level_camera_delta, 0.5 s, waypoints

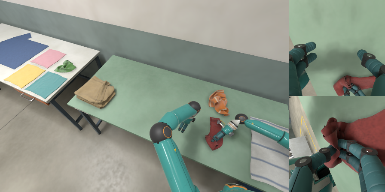R 486 951 298, -66 64 -40, 54 77 34, 0, tips 0 -9 145, 12 8 146, -12 7 146. L 272 870 380, 0 100 -1, 57 1 82, 79, tips 0 49 145, 12 -47 147, -12 -48 147. Base. Camera 1786, -1 81 59, 100 1 0

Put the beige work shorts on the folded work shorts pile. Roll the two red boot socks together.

R512497509500500500515t500492501i500508500m500508501 L500500500500500500501t500500500i500499500m500500500 B500500500
